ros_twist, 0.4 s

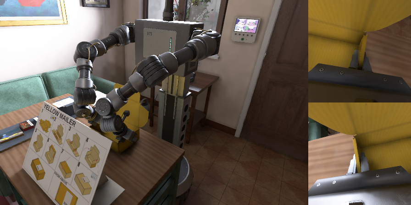R 433 -134 31, -65 0 -76, 1 100 0, 9. L 436 76 29, -64 1 -77, 1 100 1, 9. Base. Camera 996 585 629, -73 -51 -46, -59 81 4

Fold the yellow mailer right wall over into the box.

right_twist: {linear: {x: 0.000, y: 0.000, z: 0.000}, angular: {x: 0.00, y: 0.00, z: 0.00}}
right_gripper: {position: 0.006}
left_twist: {linear: {x: -0.012, y: -0.003, z: -0.008}, angular: {x: -0.02, y: 0.04, z: 0.01}}
left_gripper: {position: 0.024}
cmd_vel: {linear: {x: 0.001, y: 0.000}, angular: {z: 0.000}}
